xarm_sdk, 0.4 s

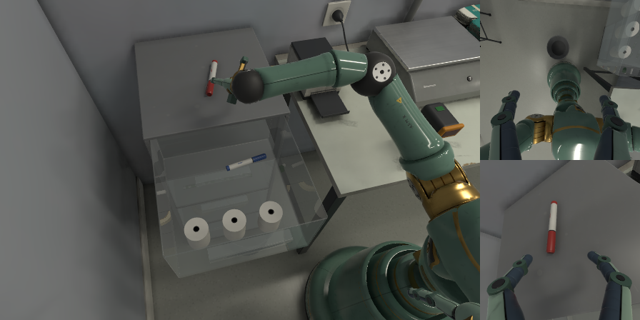R 465 -524 284, 10 -75 -65, -90 21 -39, 60, tips 0 -36 97, 0 35 97. L 356 76 437, 0 0 -100, 0 -100 0, 83, tips 0 50 96, 0 -49 97. Camera 580 31 819, -15 -52 -84, -97 24 2
right.set_servo_cartesian([465.0, -524.0, 283.9, -149.0, -40.7, -124.8])
right.set_gripper_position(617)
right.move_thumb(0.0, -36.0, 96.6)
right.move_index(0.0, 35.3, 96.7)
left.set_servo_cartesian([356.4, 75.7, 437.0, -179.9, 0.1, 0.0])
left.set_gripper_position(850)
left.move_thumb(0.0, 49.7, 96.4)
left.move_index(0.0, -49.3, 96.7)

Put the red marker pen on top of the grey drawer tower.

right.set_servo_cartesian([456.5, -496.8, 292.6, -149.3, -40.6, -124.8])
right.set_gripper_position(621)
right.move_thumb(0.0, -36.1, 96.6)
right.move_index(0.0, 35.7, 96.6)
left.set_servo_cartesian([356.6, 75.6, 436.9, -180.0, 0.1, 0.0])
